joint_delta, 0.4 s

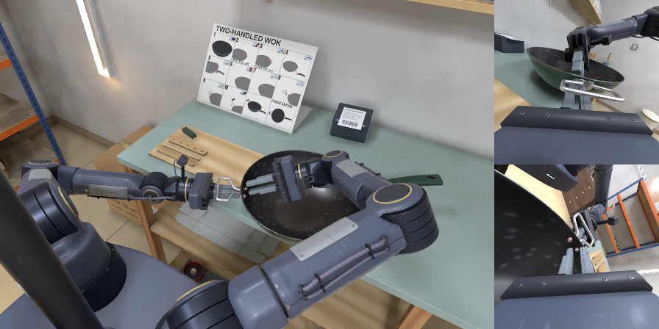R joints 28 66 39 79 7 75 2, 461 -39 86, -44 82 -35, 24 49 84, 13. L joints 66 97 61 121 66 2 3, 440 -4 67, 45 -89 -1, -87 -45 19, 7. Torso joints 528. Base. Camera -97 -351 746, 64 38 -67, 51 -86 0

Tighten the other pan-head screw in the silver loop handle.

R542541589511413482219500 L500502500499500498499497 B500500500
